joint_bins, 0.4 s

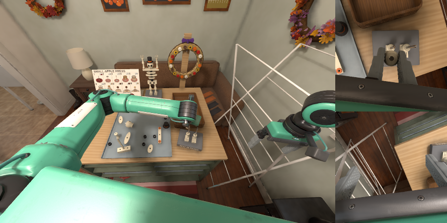R joints -23 123 19 136 107 -64 54, 389 -324 345, 0 0 -100, 0 100 0, 110. L joints 74 19 -88 113 -133 87 78, 538 -32 239, 46 -12 -88, -26 -97 0, 21. Torso joints 730. Base. Head 11 47. Camera 133 13 746, 67 13 -73, 19 -98 0

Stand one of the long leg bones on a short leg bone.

128 128 128 128 128 128 128 255 127 121 128 112 127 122 122 26 128 128 128 128 128 128
